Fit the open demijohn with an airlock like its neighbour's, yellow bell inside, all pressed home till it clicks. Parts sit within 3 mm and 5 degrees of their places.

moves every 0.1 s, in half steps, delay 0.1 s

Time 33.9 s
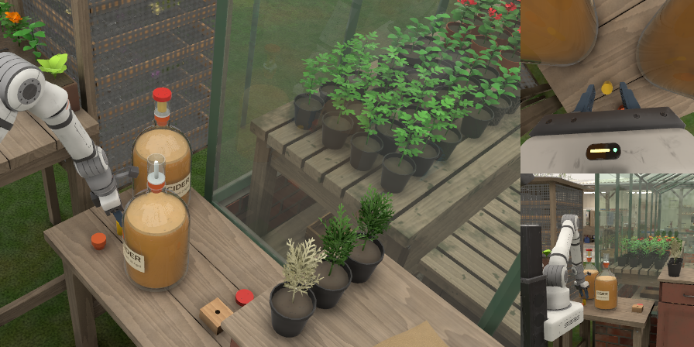C542 R435827557528595511536500407045e394688514

hold
R499508502
R499518502
R499522502
R499518502500500500476
R500510500
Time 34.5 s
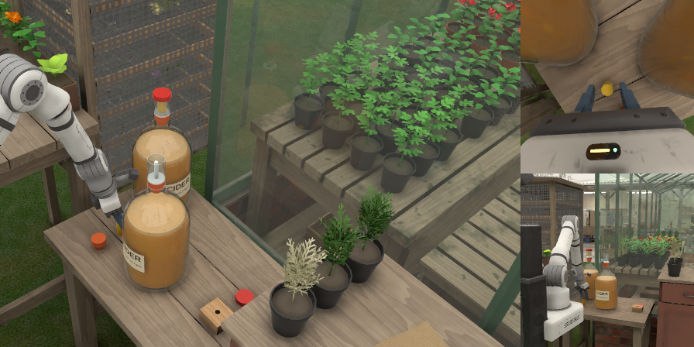C542 R435830557528595511536500407045e395691516

R500504500
R500500500
R500500500
hold
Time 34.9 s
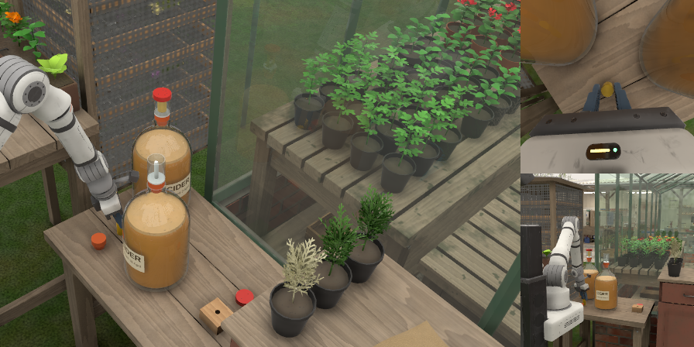C542 R435831557528595511536500407023e395691516

R500500500500500500497
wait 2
R500478500
R500452500
R500422500
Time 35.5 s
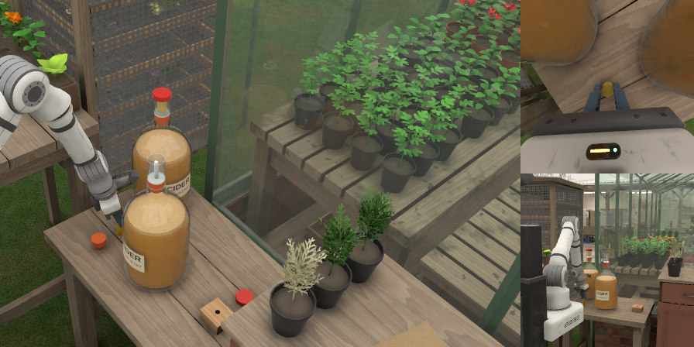C542 R435829557528595510536500407023e393688514

R501406498
R501394498499498502500
R501390496
R501390496500496500500
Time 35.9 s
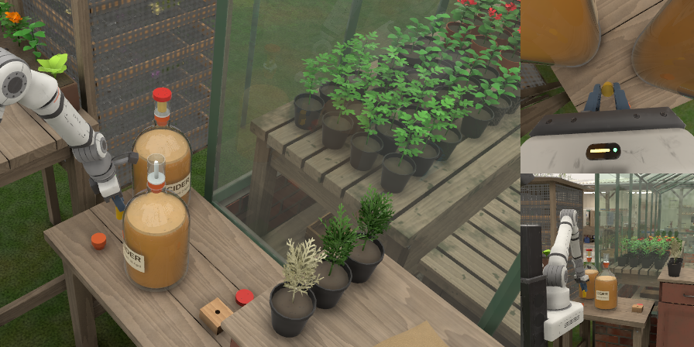C542 R436812557528595511536500407023e388679506

R501390496500494500500
R503390497500494500500
R505388497500494500500
R505390495500494500500
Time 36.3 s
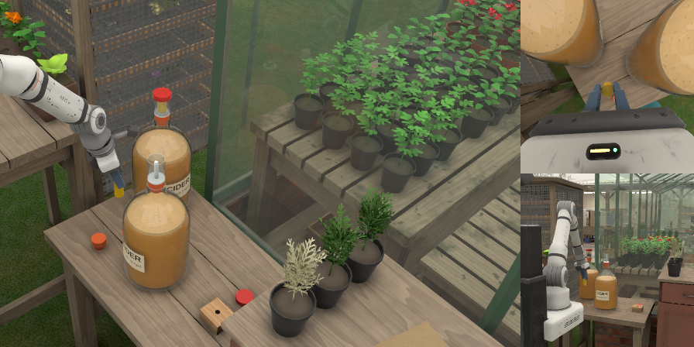C542 R436789556527595512539500408023e380668494

R506390493500494500500
R506390491500492500500
R509390490500492500500
R512392487500492500500
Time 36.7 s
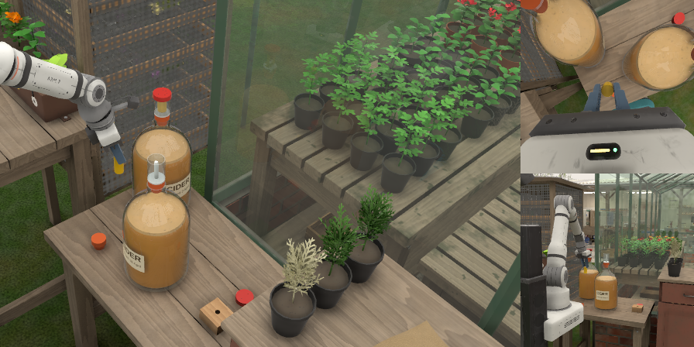C542 R437767555527595513544500410023e373662483

R516394486500494500500
R520404478500494500500
R526414472500494500500
R537422460498494499500
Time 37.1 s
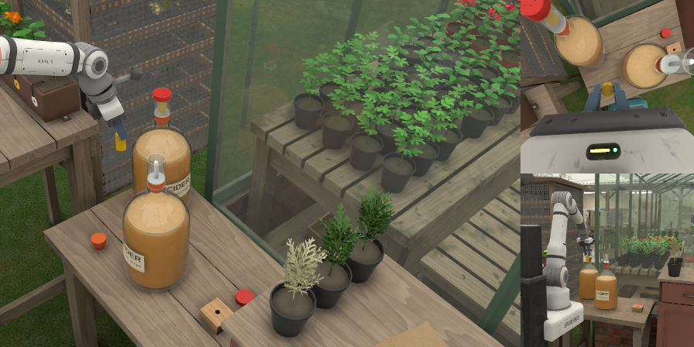C542 R440745552526595515548501412023e368659474

R548426451498494499500
R559438439501494498500
R565450432501494498500
R568468429500496500500
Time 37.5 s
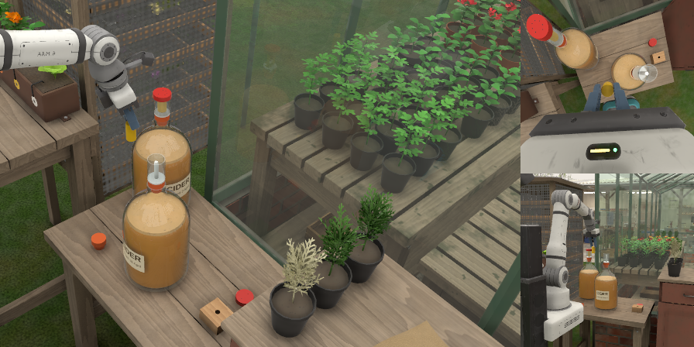C542 R450730542526595516552500414023e367657469

R565484432500496500500
R552500445
R534508464
R517508484
